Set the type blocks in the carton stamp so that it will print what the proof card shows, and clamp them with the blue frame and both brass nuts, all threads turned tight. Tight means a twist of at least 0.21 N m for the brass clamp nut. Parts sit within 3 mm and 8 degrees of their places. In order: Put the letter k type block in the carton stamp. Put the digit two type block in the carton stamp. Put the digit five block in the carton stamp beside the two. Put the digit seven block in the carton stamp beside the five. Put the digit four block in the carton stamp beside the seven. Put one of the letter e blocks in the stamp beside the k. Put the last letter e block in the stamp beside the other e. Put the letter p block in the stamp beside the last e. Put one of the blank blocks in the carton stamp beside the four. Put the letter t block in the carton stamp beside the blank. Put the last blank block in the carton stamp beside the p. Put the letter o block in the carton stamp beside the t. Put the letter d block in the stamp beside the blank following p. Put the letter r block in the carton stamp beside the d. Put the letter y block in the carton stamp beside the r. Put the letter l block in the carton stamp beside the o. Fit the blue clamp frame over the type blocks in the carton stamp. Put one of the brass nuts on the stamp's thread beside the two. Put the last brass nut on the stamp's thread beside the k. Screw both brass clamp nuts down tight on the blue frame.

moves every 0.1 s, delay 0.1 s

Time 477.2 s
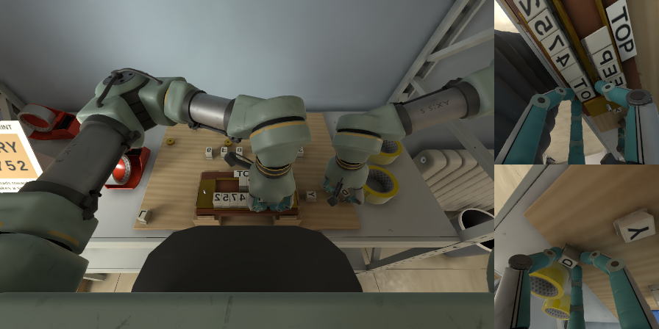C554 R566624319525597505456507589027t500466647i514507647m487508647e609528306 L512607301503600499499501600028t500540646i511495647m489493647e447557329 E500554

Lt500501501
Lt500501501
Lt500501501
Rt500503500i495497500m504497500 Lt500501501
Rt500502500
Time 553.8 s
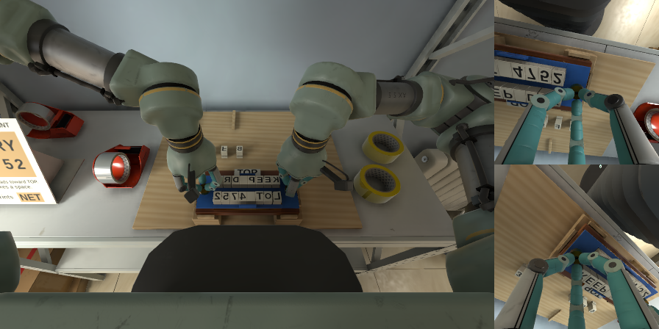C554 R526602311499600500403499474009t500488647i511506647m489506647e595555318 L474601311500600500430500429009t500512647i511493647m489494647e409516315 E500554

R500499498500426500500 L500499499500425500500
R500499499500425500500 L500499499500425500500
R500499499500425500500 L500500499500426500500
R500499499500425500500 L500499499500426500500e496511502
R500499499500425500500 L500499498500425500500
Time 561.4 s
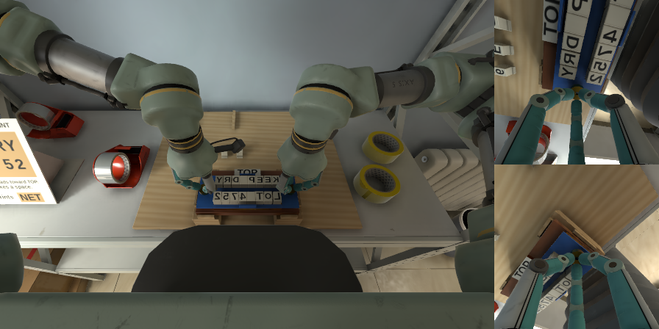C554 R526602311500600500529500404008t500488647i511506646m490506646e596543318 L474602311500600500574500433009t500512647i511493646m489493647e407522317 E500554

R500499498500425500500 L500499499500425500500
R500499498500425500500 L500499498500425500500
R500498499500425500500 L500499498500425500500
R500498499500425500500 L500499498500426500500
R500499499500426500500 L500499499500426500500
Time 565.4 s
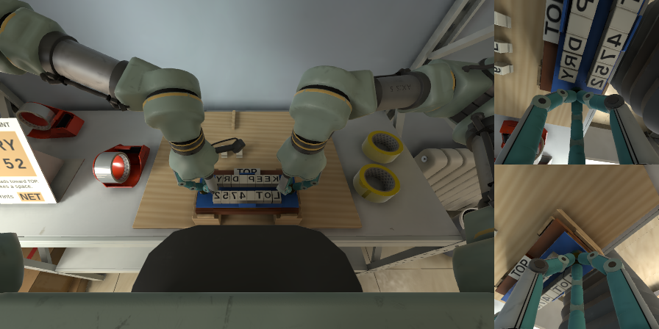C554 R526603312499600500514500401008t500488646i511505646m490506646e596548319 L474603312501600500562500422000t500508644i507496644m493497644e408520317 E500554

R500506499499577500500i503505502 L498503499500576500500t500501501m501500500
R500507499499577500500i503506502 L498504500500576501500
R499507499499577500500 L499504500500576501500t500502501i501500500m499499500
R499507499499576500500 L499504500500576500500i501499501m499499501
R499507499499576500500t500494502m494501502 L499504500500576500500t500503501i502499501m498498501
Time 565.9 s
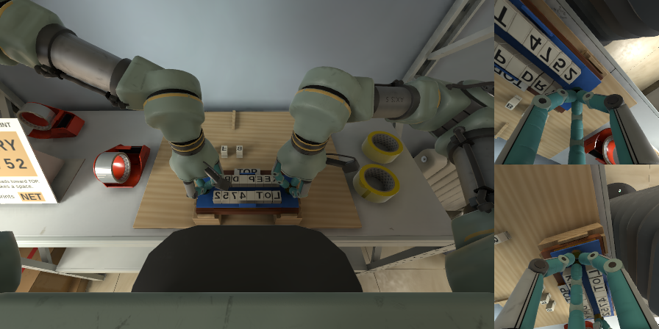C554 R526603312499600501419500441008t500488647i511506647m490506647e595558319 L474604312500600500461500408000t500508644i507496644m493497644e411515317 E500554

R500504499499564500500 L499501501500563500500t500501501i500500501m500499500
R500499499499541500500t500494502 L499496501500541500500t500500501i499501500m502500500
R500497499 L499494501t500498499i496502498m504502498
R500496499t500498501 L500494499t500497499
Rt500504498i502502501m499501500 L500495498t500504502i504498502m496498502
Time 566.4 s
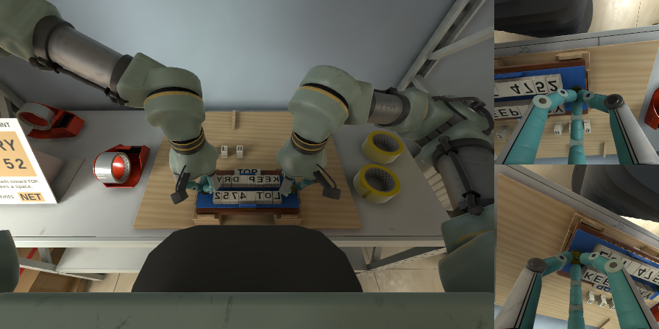C554 R526603311500600500401500514015t500483648i512509647m486506648e593564318 L474603312500600499408499461001t500509645i507496645m493496645e412512315 E500554

Rt500505498i500500501m503500498 Lt500504502
Ri498497499m505500498
Ri497496499
R500499499500497500500i498497498 L500499499501496500500
R500499499500477500500i499498499 L500499499501477500500e500501500
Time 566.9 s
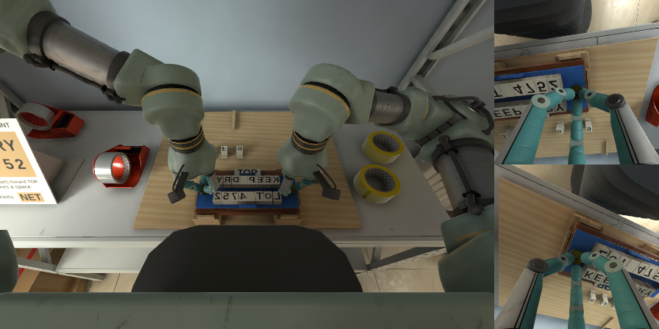C554 R526602311500600500401500515012t500487647i512508648m488507647e592564319 L474602311500600499407500462008t500512646i511494647m489494646e412511314 E500554

R500499499500455500500 L500499499500454500500
R500499499500437500500 L500499499500437500500
R500499499500430500500 L500499499500430500500
R500499499500428500500 L500500499500428500500
R500499499500427500500 L500500499500427500500e495510503
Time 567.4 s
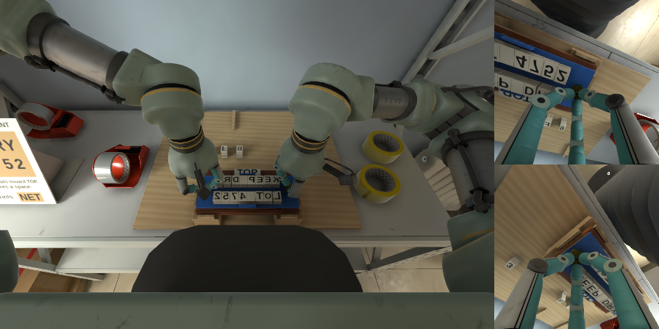C554 R526602311500600500410500456010t500487647i511506647m489507647e594558318 L474602311500600500445500416008t500512646i511494647m489494646e411512314 E500554

R500499499500427500500 L500499499500427500500
R499499499500427500500 L500499498500427500500
R500499499500428501500 L500499498500427500500
R500499498500428501500 L500499498500427500500
R500499498500427501500 L499499499500427500500
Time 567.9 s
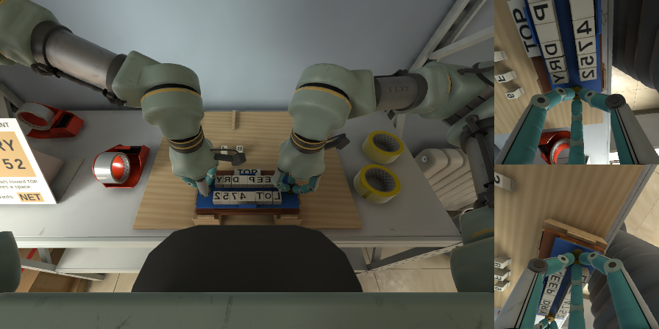C554 R526602311500600500493500400010t500487647i511506647m489507646e595548318 L474602311500600500545499411008t500512646i511494647m489494646e409517316 E500554

R500499498500427500500 L500499499501427500500e496511503
R500499499500427500500 L500499499501428500500
R500499499500427500500 L500499499500428500500
R500499499500427500500 L500499498500427500500
R500499499500427500500 L500499499500427500500e497513503
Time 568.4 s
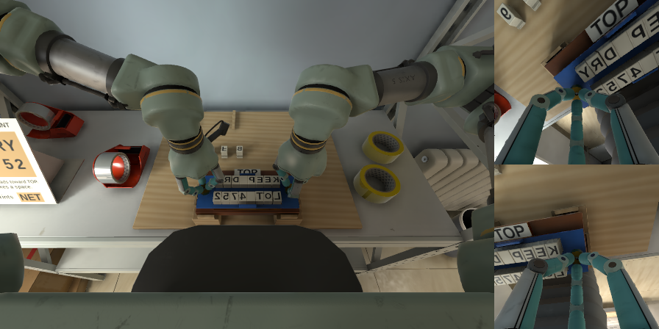C554 R526602311500600499583499444010t500487647i511506647m489507646e595540317 L474602311500600500600500494008t500512646i511494647m489494646e407522317 E500554

R499498499500428501500 L500499499500427500500
R500498499500428501500 L500499499500427500500
R500499499500427501500 L500499499500427500500
R500499499500427500500 L500500498500427500500
R500500498500427500500 L500500499500427500500
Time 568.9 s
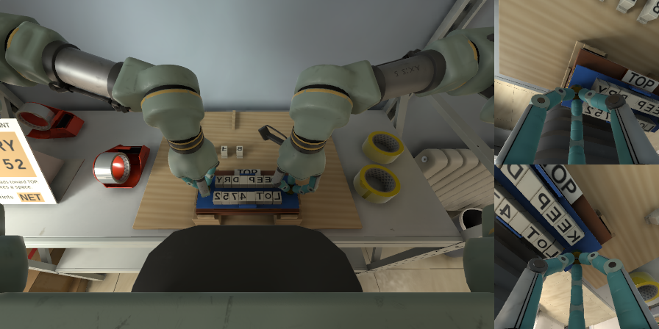C554 R526602311500600500590500544010t500487647i511506647m489507646e595532316 L474602311500600500555500584008t500512646i511494647m489494646e406528318 E500554

R500500499500427500500 L500500499500427500500e499514502
R500501499500427500500 L500502499500427500500
R500503499500431500500 L500503498500431500500
R500504499500451500500 L500505498500451500500
R500506498500477500500 L500506499500477500500
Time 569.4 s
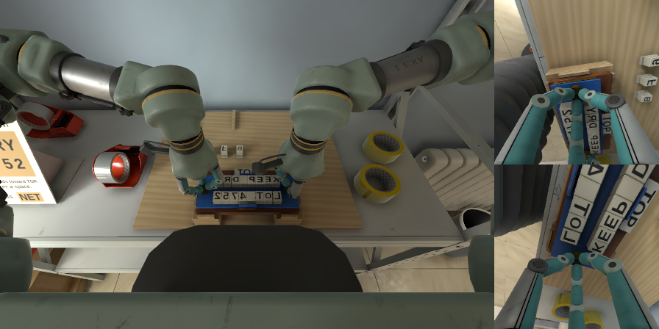C554 R526603311500600500508500600010t500487647i511506647m489507646e593526316 L474603311500600500455500589008t500512646i511494647m489494646e405534319 E500554

R500506498500515500500 L500505499500515500500
R501506499500545500500 L500505499500545501500i500498501
R501506499499566500500 L500505500500566501500i501497501m499499501
R501506499499574500500i502499501m499499501 L500505500500575501500m499497502
R501506499499577500500m498499501 L500505500500577500500t500499500i503498502
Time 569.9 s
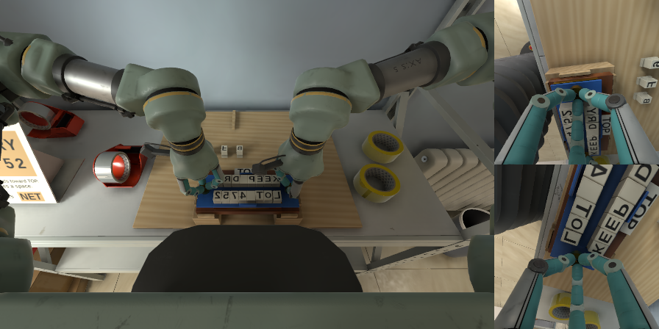C554 R526603312500600501524499597007t500489646i510506646m490507646e594527317 L474603312500600500471499596007t500513647i509494645m489496645e406534320 E500554

R500506498500578500500i502500501 L499505499500578500500m499496502
R500506498500578500500t500497502 L499505499500577500500e504484498
R500506498499578500500m496499502 L499505499500577500500i504500503m498495503
R500506498499577500500i502501502 L499505499500577501500
R500506499499575500500t500496502 L499505500500575500500m498494503
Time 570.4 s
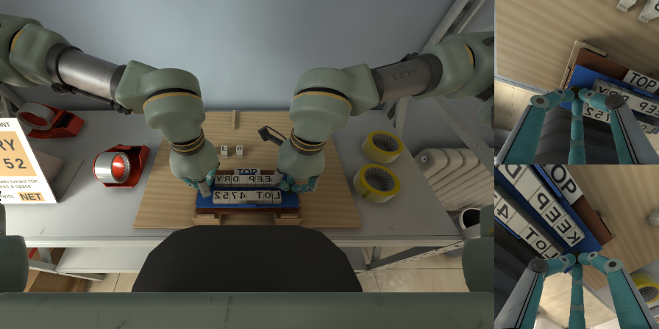C554 R526603312500600501597500524006t500490646i511505646m491506646e595535318 L474603312500600500571500570007t500512647i509493645m490496645e407527319 E500554

R500507499499563499500t500495502m495499502 L499506500500563500500i505501503
R500508498499549500500i502502502 L499508500500549500500i506501503m497494503
R499509498499538500500m494499502 L499509500500538500500
R499511498499533500500t500495503 L499510500500534500500i507501503m497494503
R499512499499532500500t500494503i502503503m493500503 L499511500500532500500m497493503
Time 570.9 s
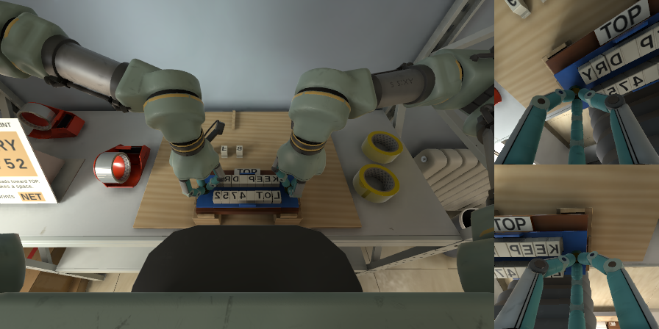C554 R526604312500600501582501443006t500489646i511505646m491506646e596542319 L474604312500600501600500494007t500512647i508493646m490495646e408522318 E500554

R499513499499532500500i501504503 L499513500499532500500i508501503
R499515499499532500500 L499514500499531500500
R499516499499531500500t500493503m493501503 L499515501499532500500i509502504
R499516499498531500500i501505503 L499515501499532500500i509502504m496492504
R499516499498531500500m492502503 L499515501499532500500t500501500i510502504e504501502
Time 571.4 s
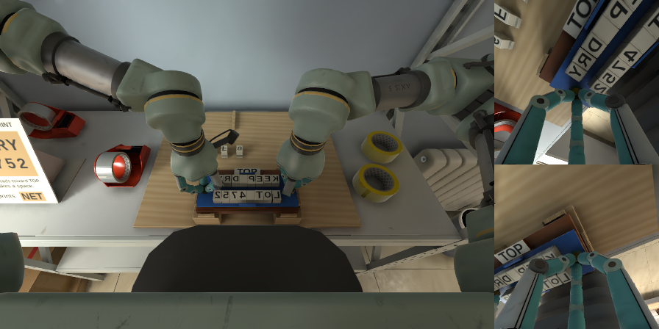C554 R526604313500600501550501413006t500489646i511505646m491505646e596546320 L474604313500600501588501452007t500512647i509493645m490495645e409520318 E500554

R499516499498532500500t500492503 L499515501499531500500m496492505
R499516499499532500500t500492504i502506503m492503504 L500515501499531499500i511502505
R499516499499531500500i502507503m492503504 L500515501499532500500m496491505
R499516499499531501500t500492504m491503504 L500515501499532500500i512502505
R499516499498531501500i501508504m491503504 L500515500499532500500m495490506
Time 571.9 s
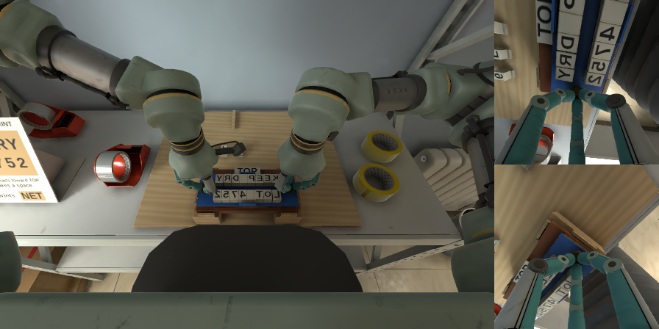C554 R527603313500600501509501400007t500489646i511504646m491505646e596549320 L474603313500600501559501419007t500512646i508493645m490496645e410517318 E500554

R499516499498532501500t500491504m490504504 L500515500498532500500i513502506m495489506
R499516499498532500500 L500515500498532500500i514502506
R499516500499532500500t500491505i502509504m490504505 L501515500498532500500m495488506
R499516500499531500500t500490505i503509504m490504505 L501515500499532500500t500500501i515502506
R499516500499531501500i503510504m490505505 L501515500499532500500i516501506m495487506
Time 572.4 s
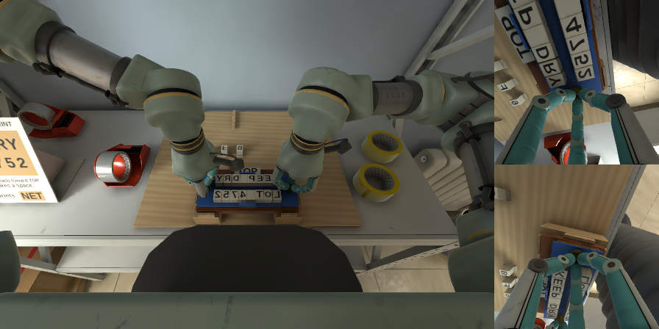C554 R526603312500600501466501406006t500489646i510504646m490505646e595553320 L474603313500600501519501402007t500513646i508494646m490496646e411515317 E500554

R499516499498531501500 L500515500499532500500i517501506m495486506
R500515499498530501500i503511505 L500514500498530500500
R500506499498522500500 L500505500498522500500i518501506m494485506
R500498499t500489505 L500497500i518500506m494484506
R499497499499506500500t500489504i504513504m490505504 L501496499i518500506
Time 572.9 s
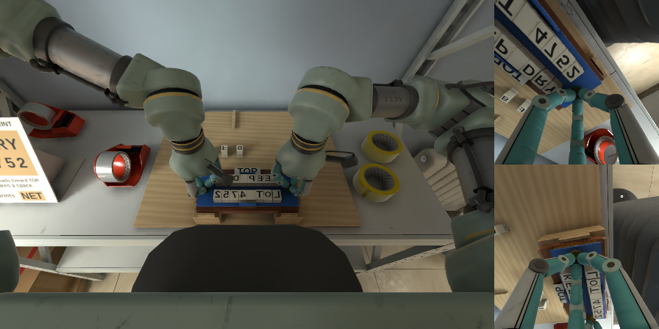C554 R526603312500600501432501427007t500488647i510504646m489506647e595557320 L474603313500600501479501402006t500513647i509494646m490496646e412513316 E500554

R499497499t500499500i505511503 L501497498t500500499i515498504
Rt500507497m502499499 Li498498499m500504498
Rt500509496i504505501m505498498 Li488499496m504511496
Ri502499499m506497497 Li486499496m504511496
Ri499492498m505498498 Li491500497m503507497
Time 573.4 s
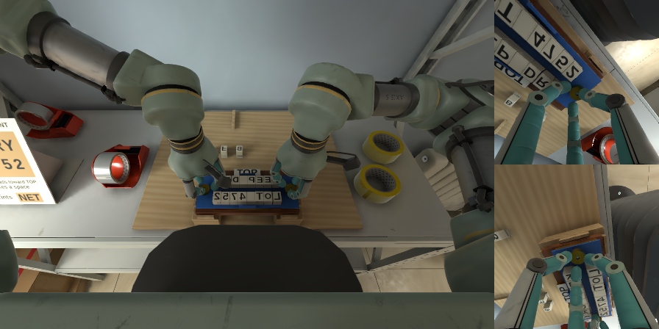C554 R526602311500600500428500430020t500485648i513516650m484508649e594556318 L474602311500600499475499403019t500513646i520494650m486487650e412511314 E500554

Ri498491497
Li498500499
hold
R500500499
Ri499499500
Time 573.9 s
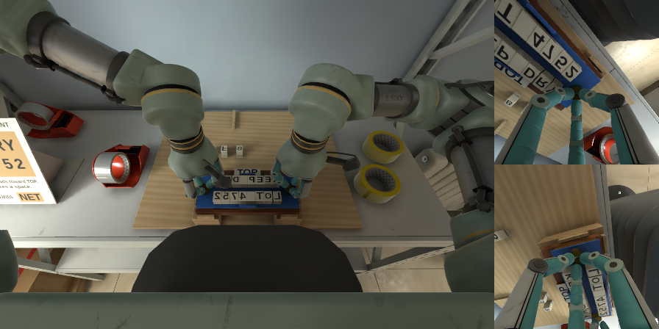C554 R526602311500600500428500430010t500487647i512507647m489506647e594557318 L474602311500600499474499403009t500513646i511494647m489493647e412511314 E500554

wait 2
R500499499500480500500 L500499500500481500500e499502501
R500499499500461500500 L500499500500462500500
R500499499500446500500 L499499500500446500500
R500499498500441500500 L499500499500441500500
R500499498500440500500 L499500499501439500500e496508502
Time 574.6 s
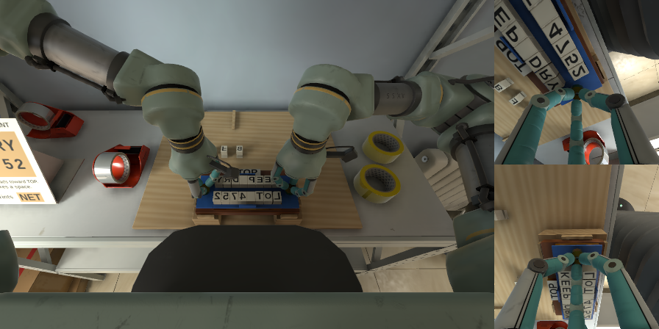C554 R526602311500600500455500411010t500487646i511506647m489506647e595554318 L474602311500600499507499400009t500513646i511494647m489493647e411512314 E500554

R500500499500440500500 L500500499501439500500
R500502499500440500500 L500501498501439500500
R500504499500443500500 L500504498500442500500
R500510499500459500500 L500510499500459500500
R501516498500479500500 L500516499
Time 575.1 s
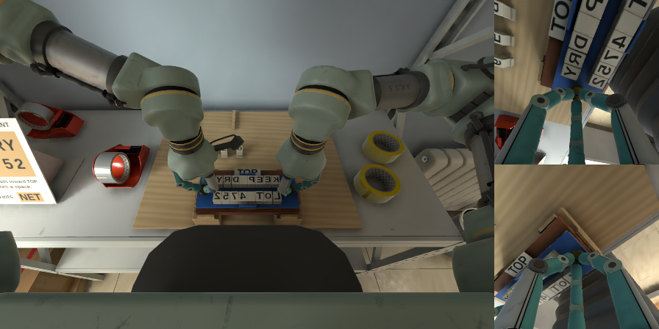C554 R526603311500600500539500408009t500487646i511506647m489506647e595546318 L474603311500600500581500441009t500513646i511494647m489493647e410516315 E500554

R501517499500502500500 L500516499500502500500
R501516500500517500500 L500515499499517500500e504506504
R501516501499526500500i501501502m499504502 L499515500499527500500e505503503
R501515501498530500500e500524500 L499515500498530501500t500502502m498501502
R501515500499532500500i501502503m497504503 L499515499499531501500
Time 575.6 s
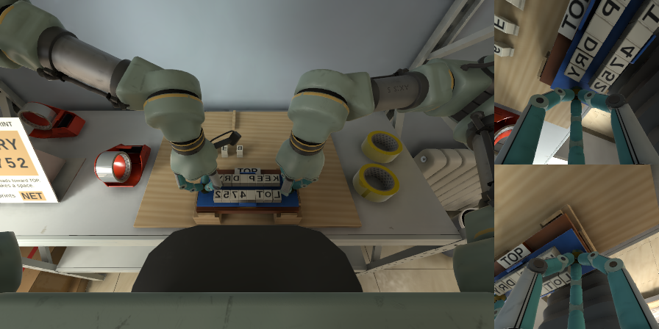C554 R526604312500600501542501409007t500487646i511505645m491505645e596547320 L474604313501600501583500444007t500511645i510493645m490494645e410517318 E500554

R501515500499532500500 L499515499499531501500t500503503i503501502
R501515499499532500500m495503504 L498514499499532501500i504501503m498499503
R500515499499532500500t500500501i500505504 L498514499499532501500t500506504i505501503m498498504
R500515499499532500500m493502504 L498514499499532501500t500507504i507502503m498497504
R500515499499532500500i500507505m492502505 L498515499499532500500t500507504i508502504m498495504
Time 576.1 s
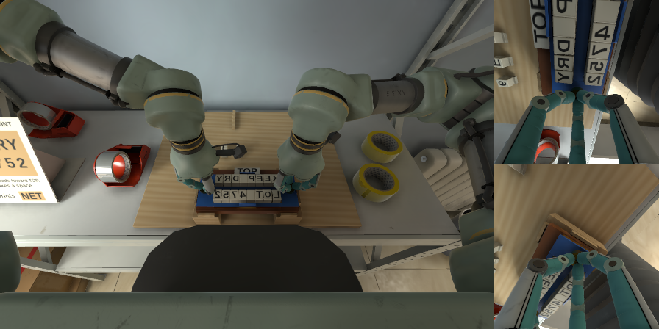C554 R526604313499600501500501400007t500488646i511502645m493507645e596551320 L474604313501600501552500415004t500509645i506492645m490497645e411515317 E500554

R500515499499531500500i501508505m491501505 L498515499499532500500t500508505i509502504
R500515499498532500500m490501505 L498515499499532500500t500509505i510503504m498494504
R499516499498532500500i502510505m490500505 L498515499499531501500i511503504m497493504
R499516499499532500500i503512505m489500505 L498515499499532501500t500510505i512503504m497492504
R499516499499532499500t500499501i504513506m488500506 L497515500499532501500t500511505m497491505
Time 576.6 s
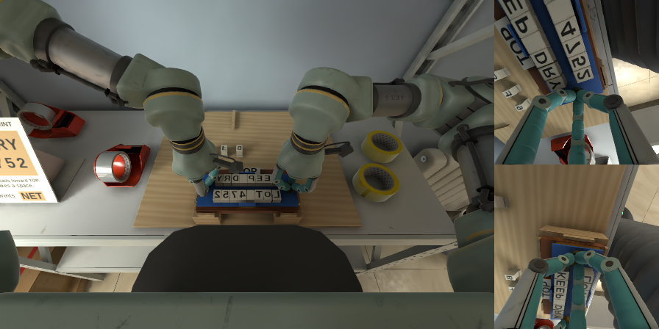C554 R526604313499600501458500409006t500488647i510499645m493508645e595555320 L474603313501600501511501401003t500509646i508495646m490498646e411513317 E500554

R499514499499530499500i504514506m487499506 L496514500499530501500t500512505i511500504m497490505
R499506499498522499500i505515506m486499506 L496506500499522500500i511499504m497489504
R500498499i506517506m485499506 L497498500t500512505i511498504m496488504e501493497
R500496499i507518506m484499506 L498496499t500512505m495487504e501493497
R499497499i507516505m484498505 Lt500511504i508497503m495490503e502494498
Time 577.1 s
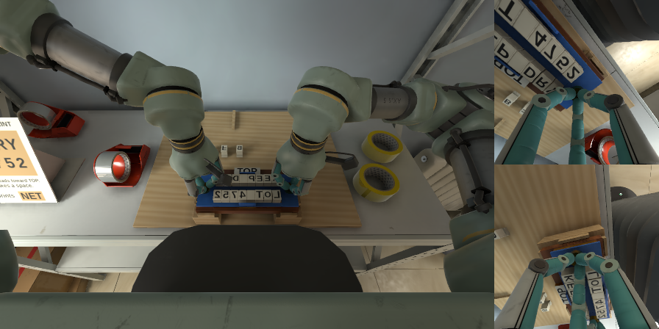C554 R526603312500600500430500429006t500487647i508504646m493508646e594558320 L474603313501600500476500403008t500512647i512496647m491495647e412511315 E500554

Rt500500499m491499502 Lt500498499i498498499
Ri504508501m504499497 Lt500492496i494500497m500504498
Ri504504501m506499497 Li492500497m502507497
Ri499492498m508500497 Lt500495497m503507497
Ri497488497 Lt500498499
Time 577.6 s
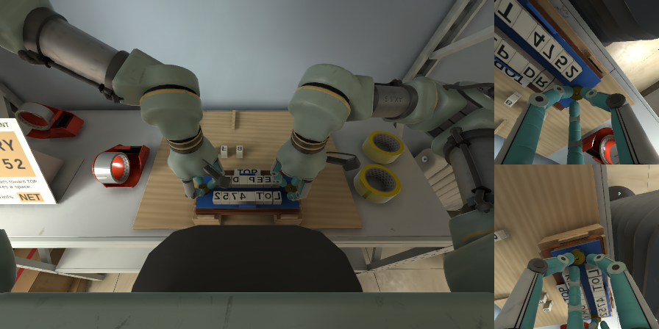C554 R526602311500600500429500430020t500487647i514519650m484506649e594558319 L474602311501600499475500403015t500515648i514494647m487490648e412509313 E500554

R500500499500498500500i497489497m504500499 L500499500500497500500
R500499499500481500500 L500499500500481500500m500501500
R500499499500462500500 L500499499500462500500m500501500
R500499499500447500500i499499499 L500500499500447500500
R500499499500442501500 L499500499500441500500
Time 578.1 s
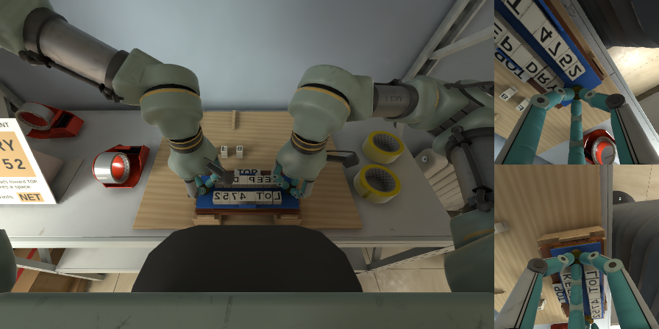C554 R526603311500600500442500419010t500487647i512507647m489506647e594556318 L474602311501600499492499400010t500513647i511494647m489493647e412510313 E500554

R500499498500440501500 L500500499500440500500
R500500498500440501500 L499500499500440501500
R500501499500440500500 L500501498500440500500
R500504499500443500500 L500503499500442500500
R500510499500459500500 L500510499500458500500
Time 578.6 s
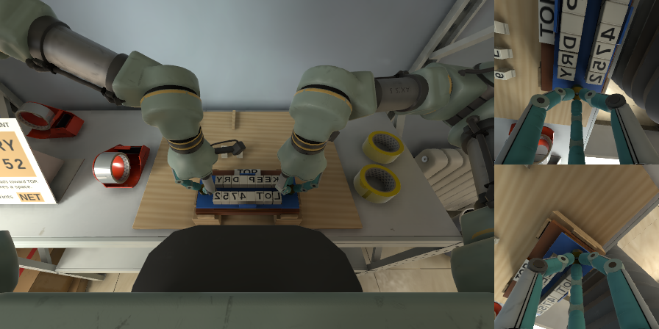C554 R526603311500600499523500403009t500487646i511506646m489506647e596548318 L474603311500600500570500428009t500513647i511494647m489494647e410513315 E500554

R500515499500479500500 L500515499500479500500e504513507
R500516499500502500500m499502501 L500516499500502500500e505509506
R500516500500517500500t500501500i501500502 L500515499500518501500e506505505
R500515500499527500500m498504502 L499515500499527501500e506505504
R501515500499530500500m497504503 L499515500499530501500t500502502e506504504
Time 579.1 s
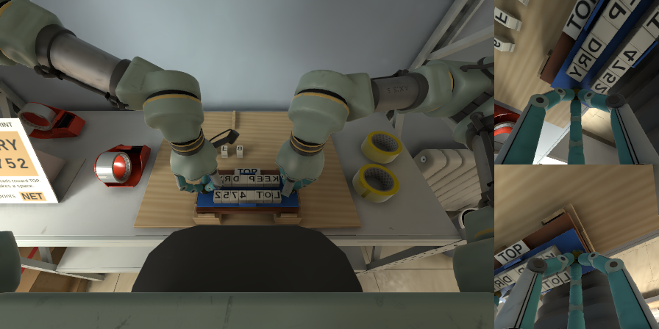C554 R526604312500600501549501413007t500487646i510506645m491504645e596547320 L474604313501600501587500451007t500511645i510493646m490493645e410516317 E500554

R501515500499531500500i501501503m496504503 L499515500499531501500i502500502m498501502
R501515500499532500500m495503504 L498514499499531501500t500504503m499500503
R501515499498532500500i501503504m494503504 L498514499499531501500i504501503
R500515499498532500500m493503504 L498514499499532500500t500506504m499498504
R500515499499532500500i501505505m492502505 L498514499499532500500t500507504i506502504m498496504
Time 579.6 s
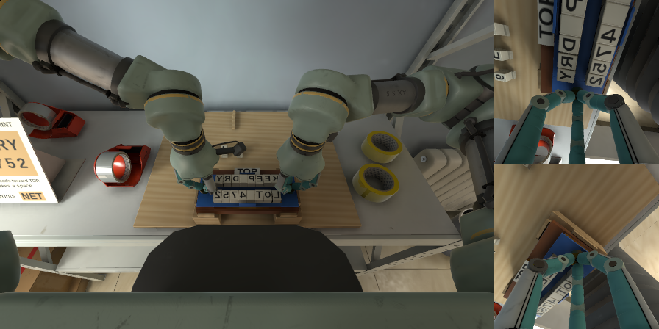C554 R526604312499600501509501400006t500488646i511503645m493507645e596551320 L474604313500600501559501420004t500509645i507492645m490497645e412513317 E500554

R500515499499532500500t500501501i501507505m491502505 L498515499499532500500t500508504i508502504
R500515499499532500500m490501505 L498515499499531501500m497493504
R499516499499532500500i502509505m489501505 L498515498499532501500t500509504i510502504
R499516499499532500500m488500505e498525499 L498515498499532501500t500509505m496491505
R499516499499531500500i503511505e498526499 L498515499499532501500t500510505i512503504m496490505
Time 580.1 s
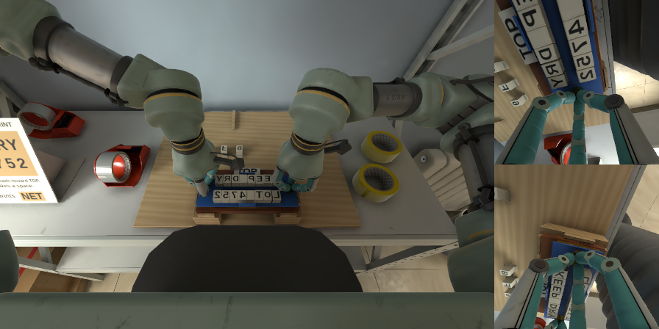C554 R526604313499600501466501406006t500488647i510500645m493508645e595555320 L474604313501600501520501402003t500509645i506492645m490499645e412512316 E500554

R499516499498531500500i504512505m487500505 L498515499499532501500t500511505i513503504m496489505
R499516499498530500500i504513506m486499505 L497515499499530501500t500512505i514503504m495488505e507504505
R499516499498522500500i505514506m485499506 L497515500499522500500i515503504e506504505
R499516499498513499500t500499500i505515506m484499506 L497515500499513500500t500513505i516503504m495487505
Ri506517506 Lm495486505
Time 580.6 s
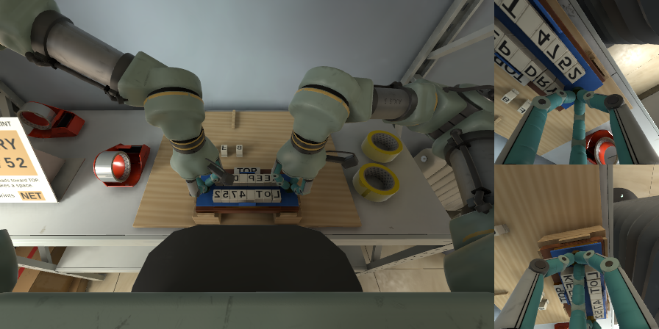C554 R526603313499600501432500427006t500488647i510499645m493509645e594559320 L474603313500600501479501402004t500510645i508495646m489500645e413509316 E500554

Ri506518506m483498506 Lt500514505i513500504m494485505
Ri507519506m482498506 Lt500514506i513499505m494484505
Ri507520506m480498506 Lt500515506i513498505m494483505
R499511499i508521506m480497506 L498509500m493482506
R499501499i508522506m479497506 L498500499t500515507i513497506m493482506
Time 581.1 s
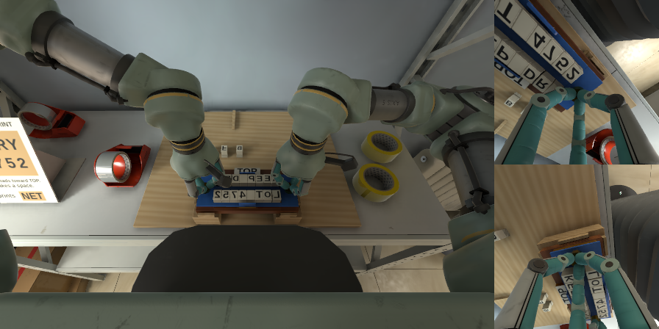C554 R526604313499600501429500430005t500487647i509501645m493508645e594559320 L474604313501600501475501403005t500510645i511497645m491497645e413509316 E500554

R499497499i509524506m478497506 L498496499t500516507i512496506
R499496500i511520506m478496506 L498496498i506496503m492488504
Lt500499499i492499497m497500500
Ri498491498m499499500 Lt500490496i490502496m503511497
Ri493485496m502500499 Lt500488495i490500496m505513496
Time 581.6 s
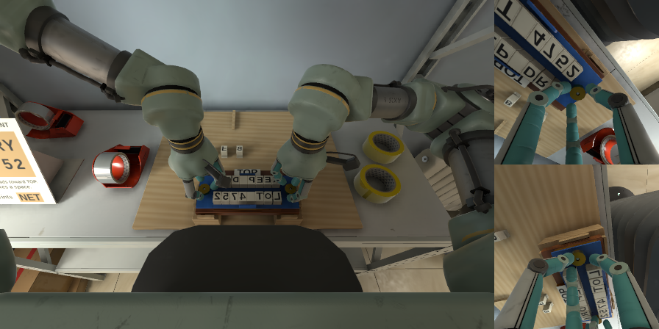C554 R527603311500600499429499430028t500487647i517524651m477502650e594558318 L474603311500600499475499403031t500525652i521494650m484481650e413508313 E500554

Ri493485496m505500498
Ri496490497m510504498 Li497499499
Rm510504498
R500500499500490500500i500497499m508503498 L500500500500490500500
R500500498501472501500 L500500499500471500500
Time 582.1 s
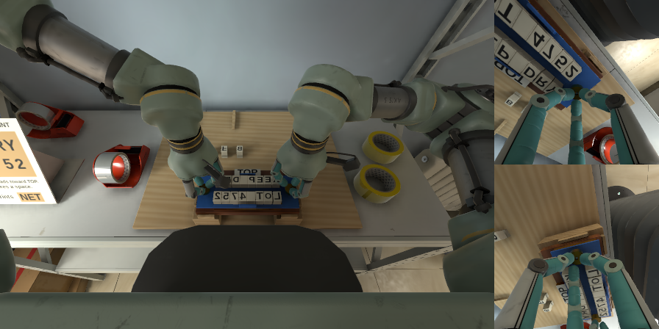C554 R526602311500600500428500430012t500487647i511507647m485505648e594558319 L474602311500600500474500403010t500513647i511494646m489493647e413508313 E500554

R499499498501454501500 L500500499500453500500
R499499498500444500500 L499499499500443500500
R499499499500440500500 L499500499500440500500
R500500499500439500500 L499500499500440500500e497506502
R500501499500439500500 L500501499500440500500
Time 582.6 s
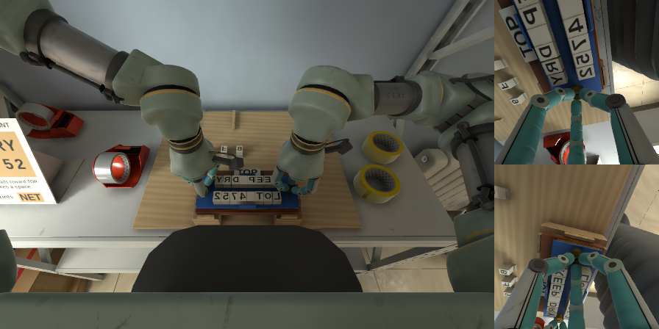C554 R526603311500600500479500402010t500487647i511506647m489506647e595553319 L474602312500600500533500406009t500513647i511494646m489493647e412510314 E500554

R500502499500440500500 L500502499500440500500
R500506499500450500500 L500507498500450500500
R500513499500469500500 L500513498500468500500
R500516499500491500500 L500515499500491500500
R501516499500511500500m500502501 L500515499500510500500
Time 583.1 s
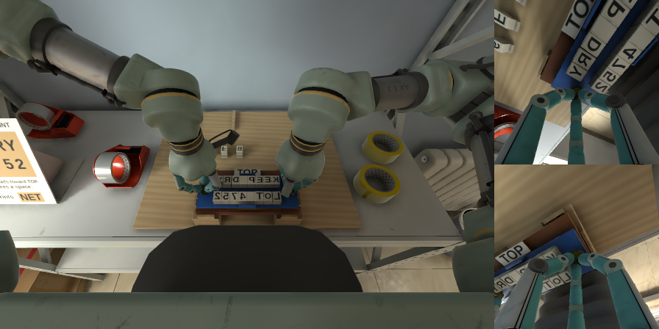C554 R526604311500600500553500415008t500487647i510506646m489504646e595547319 L474603312501600500589500455007t500512646i510494646m490493646e411513315 E500554

R501515500499523500500m499503502 L499515500499523501500i501500501
R501515500499529500500i502501503 L499515500499529501500m497501502
R502515500498531499500m497503503 L498514500499531501500t500504503
R502515500498532499500i502502504m496503504 L498514500499531501500i504501503m497499503
R502515499498532499500i502503504 L497514499499531501500t500505504m497498504e507501503
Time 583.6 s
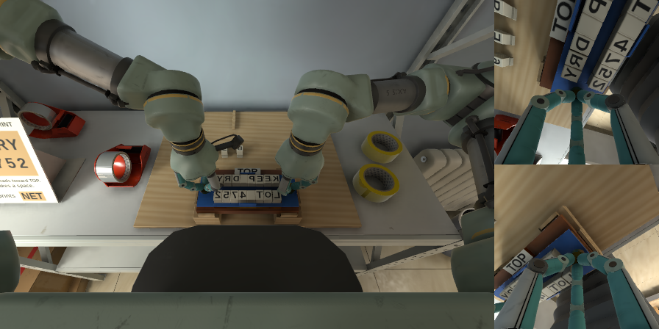C554 R526604312499600501531501405006t500488646i510504644m492506644e596549320 L474604313501600501575500434004t500510644i507493645m490495645e412513317 E500554

R502515499499532499500i503504504m495502504 L497514499499531501500t500506504i506500504m497497504e507501503
R501515499499532500500m494502504 L496514498499532501500t500506504i507500504
R501515499499532500500i504506505m493502505 L496515498499532501500t500507504i508499504m498495504
R501515499498532500500m492502505 L496515498499532501500i509499503
R500515499498532499500i504508505m491501505 L496515499499532501500t500508504m498494504
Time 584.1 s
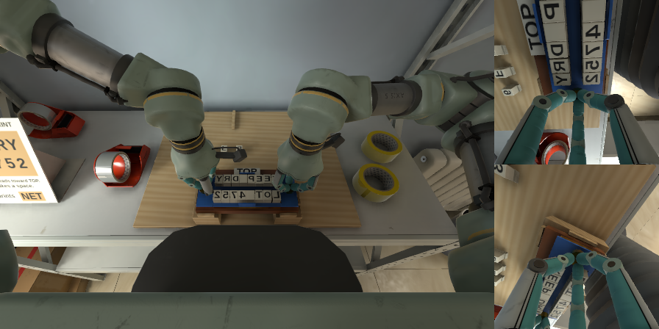C554 R526604312499600501487501401006t500487646i510502645m493507645e595553320 L475604313502600501541500409004t500510646i507495646m489497646e412510316 E500554

R500516499498532499500i504510505m490501505 L496515499499532501500i510499503m498492504
R500516499499532499500i505510505m489501505 L497515499500532501500t500509504m497491504
R500516499499532499500i505511505m488500505 L497515499500532501500
R500516499499532499500i505512506m487500506e497524499 L497515500500532501500t500510504i510502503m496489504
R500516499498527499500t500501500i505513506m486500506e498525498 L497515500499527501500t500511505i510502504
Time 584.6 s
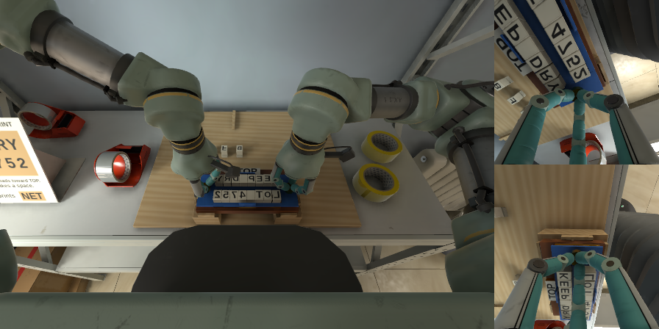C554 R526604313499600501447501415007t500487647i511500645m494509645e595557320 L474604313501600501498501400006t500510646i509492646m489499646e414509315 E500554

Ri506514506m485500506e499520498 Lm496488505
R500516499498509500500i507516506m484499506 Lt500512505m496487505
Ri507517506m481496506 L497515500m496486505
Ri508518506m480495506 Lt500512505i510501504m495485505
Ri508519506m479495506 Lt500513505m495484505
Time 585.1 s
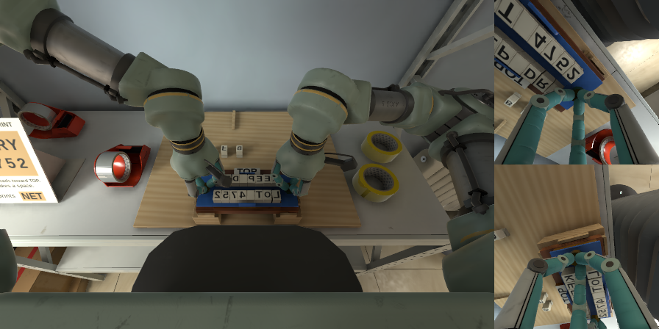C554 R526604313499600501429500430006t500487647i509501645m495510645e594560320 L474604313501600500476501403006t500510646i510494646m490499646e414508315 E500554

R499514499i508520507m480497507 L497514500m495483505
R499506499i509521507m479497507 L497505500t500514506i511501505m495482505
R499498498i509522507m478497507 L497497500m495481505
R499496499t500501500i511520506m478497506 L497496499m493485504
Ri510515505 Lt500508503i501499500m494489503
